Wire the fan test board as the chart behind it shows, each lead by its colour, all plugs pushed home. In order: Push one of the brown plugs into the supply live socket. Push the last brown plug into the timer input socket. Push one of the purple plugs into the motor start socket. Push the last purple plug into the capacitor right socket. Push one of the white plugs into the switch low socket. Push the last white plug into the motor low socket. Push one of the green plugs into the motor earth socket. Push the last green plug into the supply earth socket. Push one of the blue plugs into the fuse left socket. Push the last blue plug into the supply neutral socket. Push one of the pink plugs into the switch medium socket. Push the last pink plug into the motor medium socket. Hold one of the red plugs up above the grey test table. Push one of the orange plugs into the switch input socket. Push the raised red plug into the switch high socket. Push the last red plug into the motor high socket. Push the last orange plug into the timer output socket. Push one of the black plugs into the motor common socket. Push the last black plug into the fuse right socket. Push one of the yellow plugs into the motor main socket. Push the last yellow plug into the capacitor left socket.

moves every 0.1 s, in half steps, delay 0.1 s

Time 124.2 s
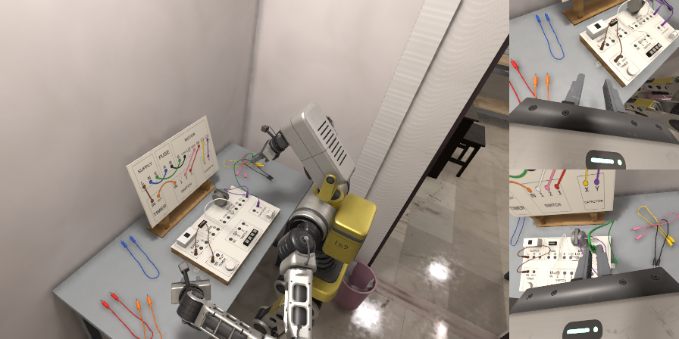C539 R521715516440577519531500595010e597685562 L478738388486566573598500519036e552703319

R454566427499498498500
R456566426e400524465
R458566425499500498500e405526457 Le500498500
R460566424e410532450
R459566427
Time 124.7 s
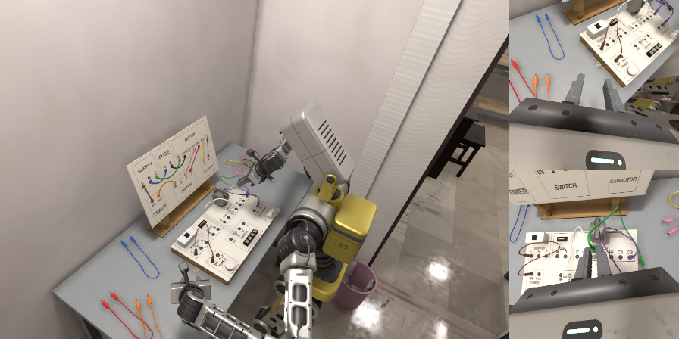C539 R510733496441578519530500595010e571692552 L478738388486566573598500519036e552703319

R458566430
R464570440499500498500
R473572451
R482574469e478536469
R490570483
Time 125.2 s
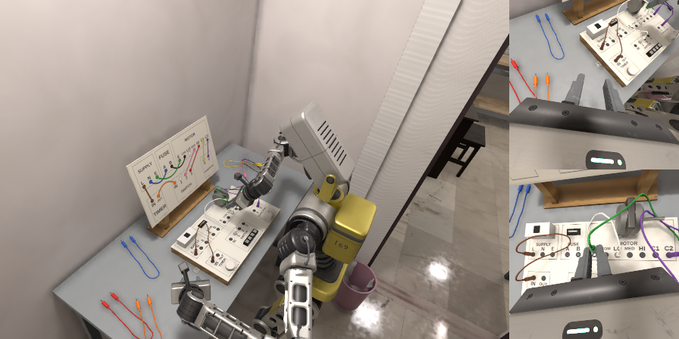C539 R501751482441579519531500595010e557704539 L478738388486566573598500519036e552703319

R494560494
R499548498
R500532500
R500518500
R500508500
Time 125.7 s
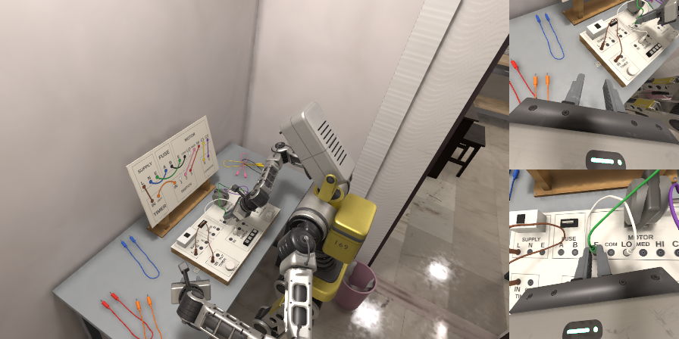C539 R500763481441579519530500595010e558710538 L478738388486566573598500519036e552703319

hold
hold
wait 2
R500506500
R500510500499500498500
R500512500
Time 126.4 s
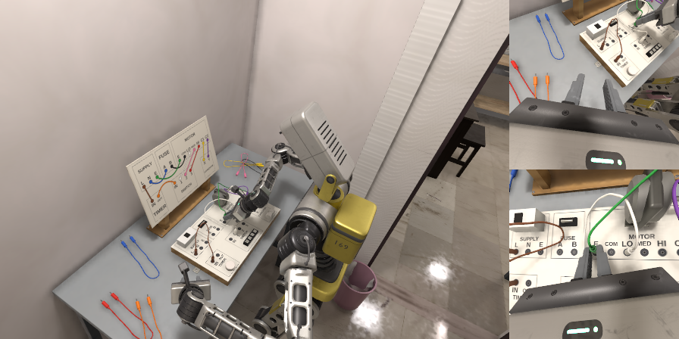C539 R501764481442579518530500595010e558711537 L478738388486566573598500519036e552703319

R500510500
R500510500
R500510500
R501516502
R501520502
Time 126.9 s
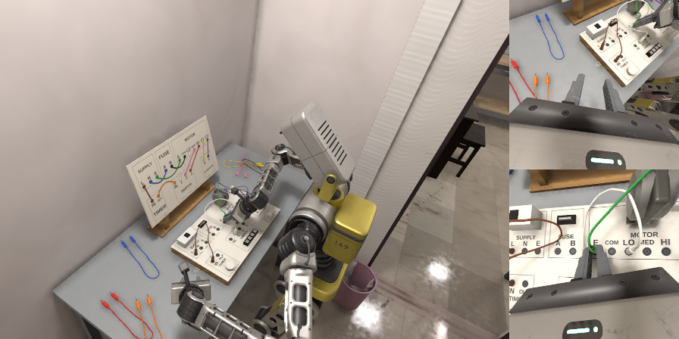C539 R501766481441579518530501595010e558712537 L478738388486566573598500519036e552703319

R501522502
R501522502501500497500e498504497
R501524502e498502497
R501522502
R503518501
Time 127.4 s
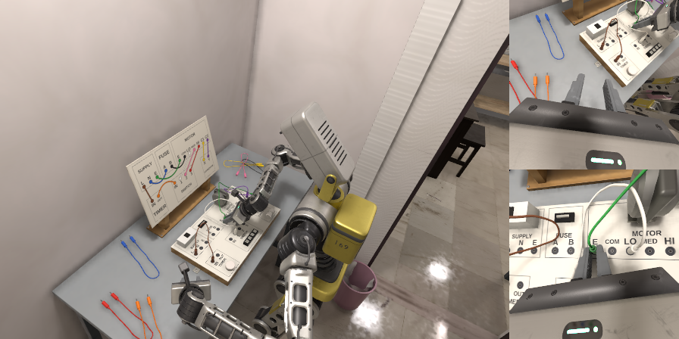C539 R501768481441578519530500595010e558712537 L478737388486566574598500519036e552702319

hold
hold
hold
R501508502
R501500502500500496510
R501498502500500496508
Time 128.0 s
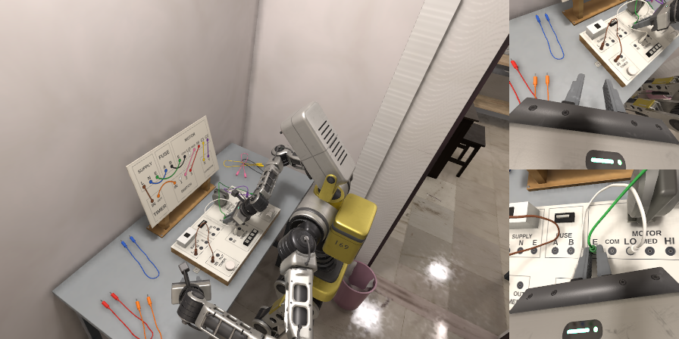C539 R501768481441579519530500595015e558712537 L478738388486566573598500519036e552703319

hold
R500498500
R500498500
R502492499
R503482498
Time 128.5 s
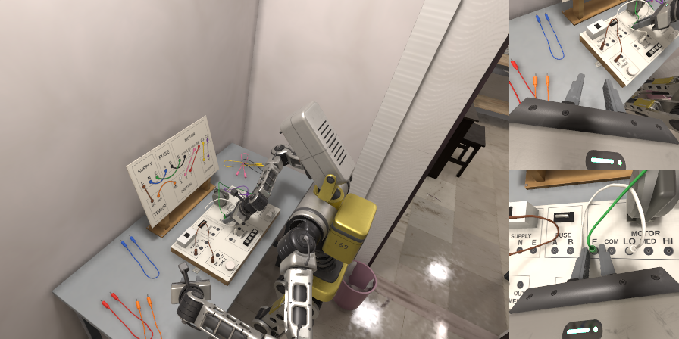C539 R501768481442579519530500595018e558712537 L478738388486566573598500519036e552703319

R505466497
R508450498500500500518
R508432498498498497500e494460510
R509420500497496490500e495450512
R514422513496494484500e506450519
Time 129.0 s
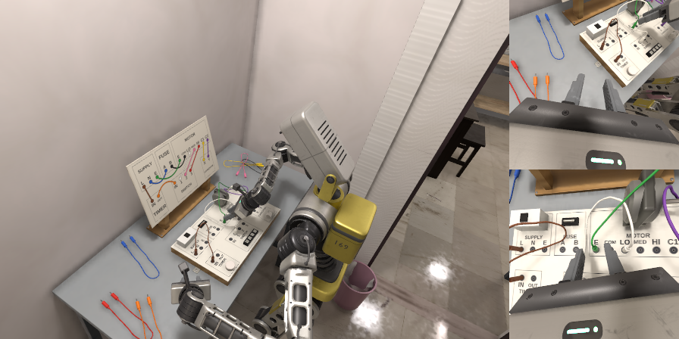C539 R502755480443581517529500596036e557704539 L478738388486566573598500519036e552703319

R520436528494494478500e520454532
R530458550495492475500
R539476570494492473500
R546492586493492472500
R550498593493490472500
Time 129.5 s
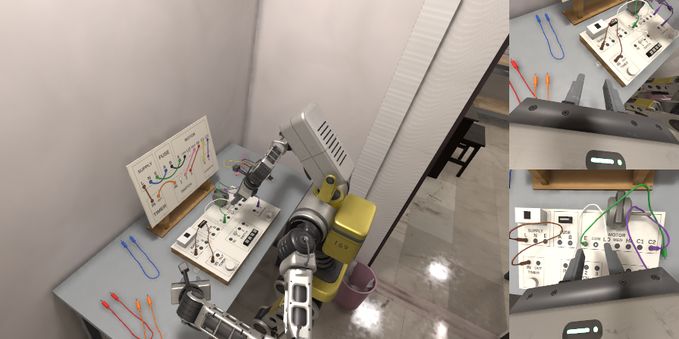C539 R510742492461591510523499597036e570696551 L478738388486566574598500519036e552703319

R552502597494490473500
R552504597496492472500
R552504597495492471500e573488528
R550504598497492470500e568486523
R548508593499492473500e554490515
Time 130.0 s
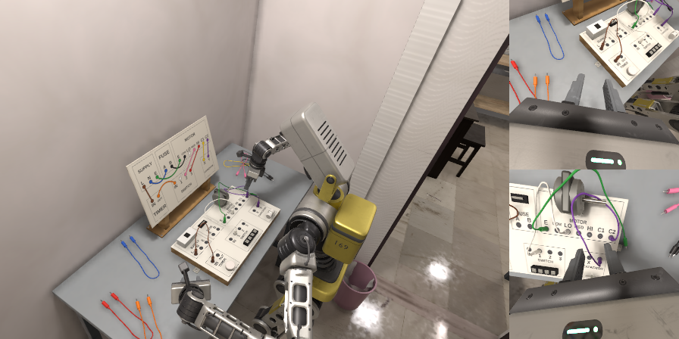C539 R524743518485599502514500599036e591693561 L478737388486566574598500519036e552702319

R542518579499492478500e545496511
R533536559499494482500e528508505
R523554540499496487500
R512572521
R502582508
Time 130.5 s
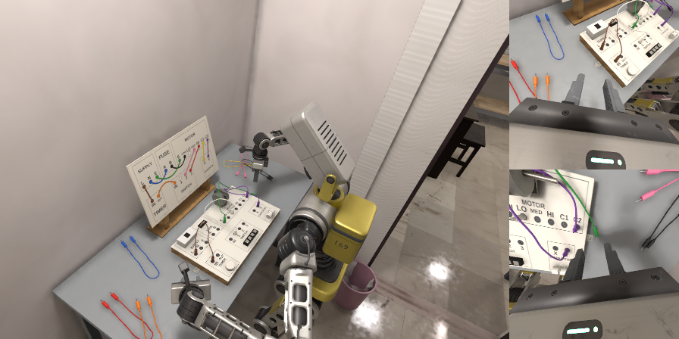C539 R533754535502600500508500600036e599696563 L478738388486566573598500519036e552703319

R501580502
R500570500
R499548498
R499530498
R500514500
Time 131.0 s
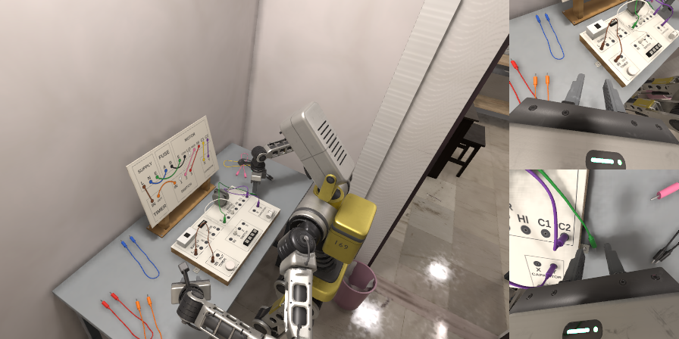C539 R533769535502600500509500600036e598703562 L478738388486566573598500519036e552703319

R500506500
hold
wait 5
R500498500
hold
hold
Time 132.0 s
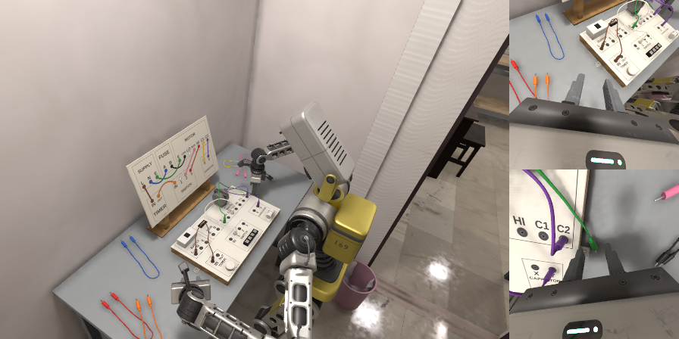C539 R533770535501600500509499600036e598703561 L478738388486566573598500519036e552703319

hold
R500500500500498491485
R500498500499496482500
R501496497497492474500
R502498499496492468500e446494487
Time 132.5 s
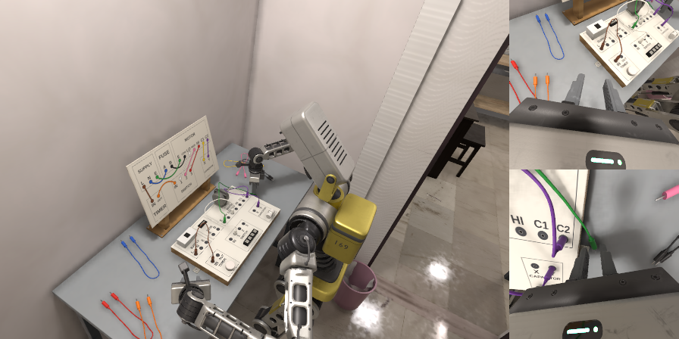C539 R533770535516599499505500600021e593703560 L478738388486566573598500519036e552703319

R502506499498492471500
R502516499501494481500
R502528499501498490500
R500534500
R500530500
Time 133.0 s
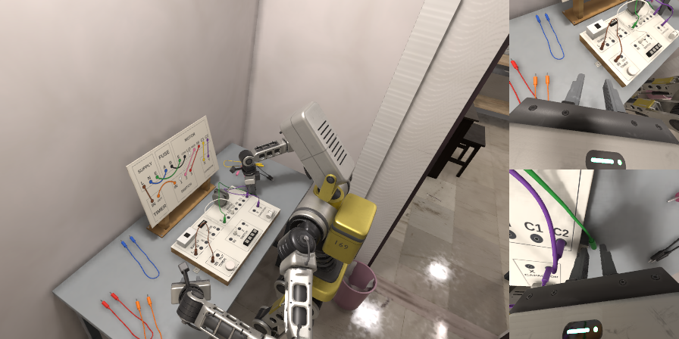C539 R533775535528596500502500600021e584705557 L478738388486566573598500519036e552703319

R500522500
hold
R500504500
hold
R500502500500500500479
hold
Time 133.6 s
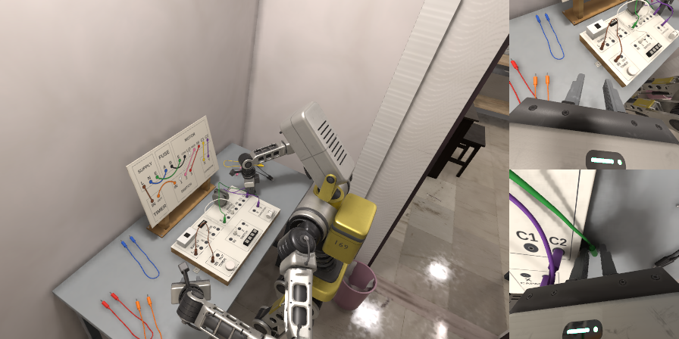C539 R533778535528596499502500600021e584706557 L478738388486566573598500519036e552703319

hold
hold
hold
hold
R500492500
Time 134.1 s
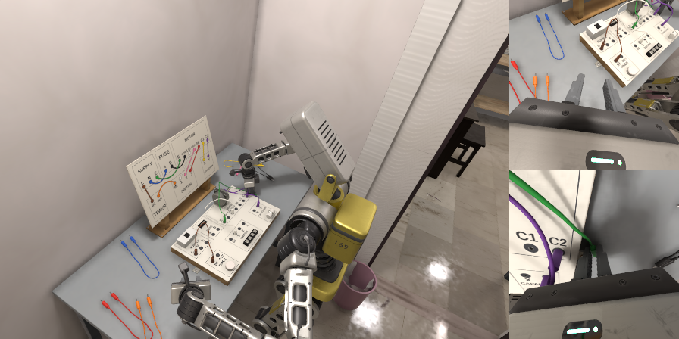C539 R533778535528596499502500600010e584706557 L478738388486566573598500519036e552703319

R500480500
R500464500
R500448500499500503500
R498430501499502507500
R499416498500502509500
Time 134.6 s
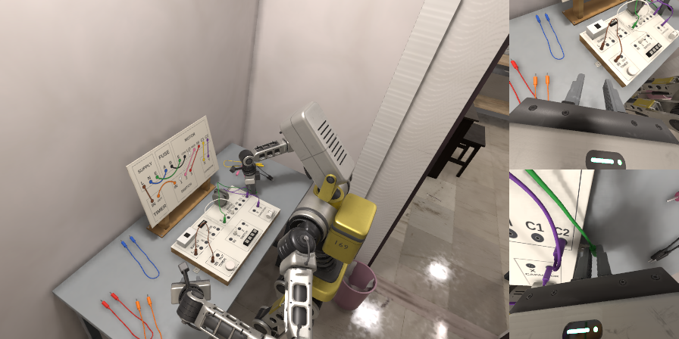C539 R533769535526597499502500600010e586702559 L478738388486566573598500519036e552703319

R497404499501504513500
R497396499501504518500e531454515
R497392499501506522500e536450514
R497392499500506525500
R495392498502506524500
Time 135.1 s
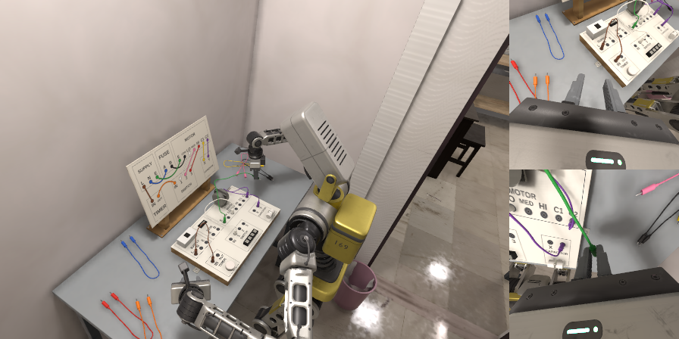C539 R533740534507600500507500600010e595690562 L478738388486566573598500519036e552704319

R494394497502506524500
R489412488501506522500
R481434474501506522500
R469466453502506524500
R459494436502506524500
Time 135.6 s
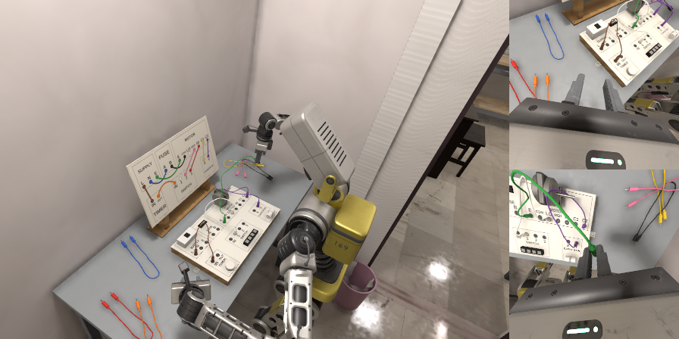C539 R528719529485599502512500599010e597684562 L478738388486566573598500519036e552703319

R450516420504506523500
R445530411505506525500e438504484
R444534408503504526500e433504478
R444534410503504526500
R445536410503506526500
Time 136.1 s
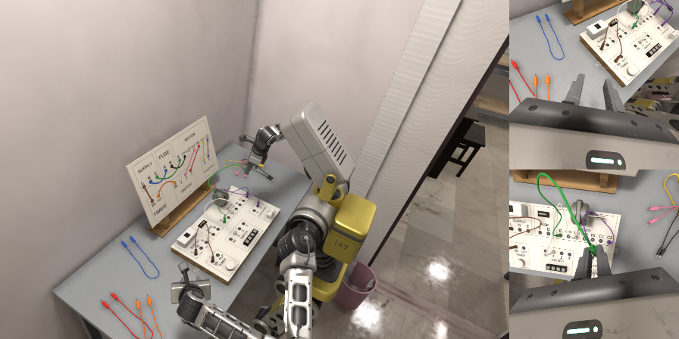C539 R514726506464593507517499598010e580685557 L478738388486566573598500519036e552703319

R444534408505506525500
R444532410505506525500
R445532410505506525500
R444534410505506525500e421520430
R445532410505506525500e425518420
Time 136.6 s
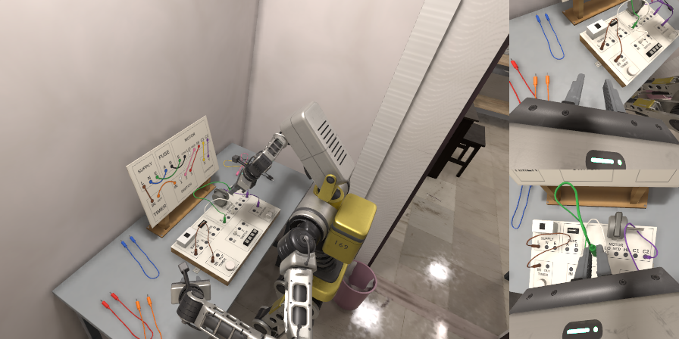C539 R499735482445583513523500597010e557691541 L478738388486566573598500519036e552703319

R445532411507506524500e431520415
R445532411507506524500
R447534415507506524500
R451538422508504523500
R462548437506504519500
